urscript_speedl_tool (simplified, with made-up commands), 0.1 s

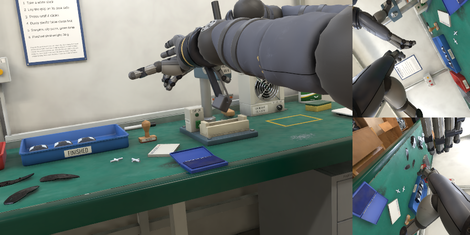R 46 112 932, -21 87 45, -93 -3 -36, 96, tips 15 -36 106, 21 130 107, 4 130 108, -13 130 104, -30 123 86. L -69 51 767, -92 17 35, -35 0 -94, 96, tips 15 36 106, 21 -129 107, 4 -130 108, -13 -131 105, -30 -123 86. Camera 1076, -2 20 98, 100 9 0

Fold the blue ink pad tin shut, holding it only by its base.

right: speedl(in_tool([0.020, -0.001, 0.035, 0.00, 0.00, 0.00]), a=5)
right: rq_move(0)
right: set_thumb([0.000, 0.000, 0.000])
right: set_index([0.000, 0.000, 0.000])
right: set_middle([0.000, 0.000, 0.000])
right: set_ring([0.000, 0.000, 0.000])
right: set_little([0.000, 0.000, 0.000])
left: speedl(in_tool([0.049, 0.000, 0.009, 0.00, 0.00, 0.00]), a=5)
left: rq_move(0)
left: set_thumb([0.000, 0.000, 0.000])
left: set_index([0.000, 0.000, 0.000])
left: set_middle([0.000, 0.000, 0.000])
left: set_ring([0.000, 0.000, 0.000])
left: set_little([0.000, 0.000, 0.000])
